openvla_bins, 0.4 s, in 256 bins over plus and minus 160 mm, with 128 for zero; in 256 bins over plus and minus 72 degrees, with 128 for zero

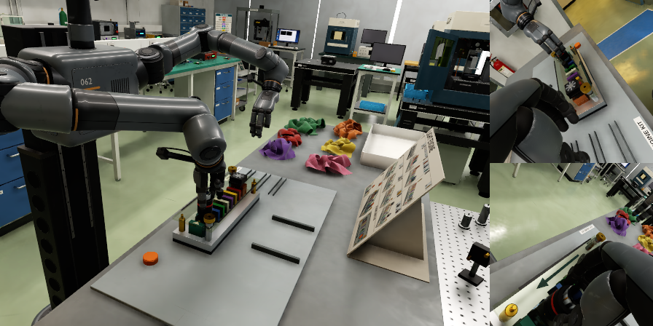R -98 86 840, -7 91 41, 10 -40 91, 36, tips 17 20 124, 26 73 124, 6 72 124, -13 40 66. L 45 -109 1145, -8 91 40, 28 -37 89, 38, tips 17 -19 123, 26 -74 124, 6 -74 125, -13 -40 67. Base. Camera 545, 7 -91 -40

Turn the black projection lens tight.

128 128 128 129 120 124 72 128 134 127 128 125 128 128 125 127 128 128 128 128 128 128 128 128 128 100 128 128 128 128 128 128 128 128 128 128 128 128 128 128 128
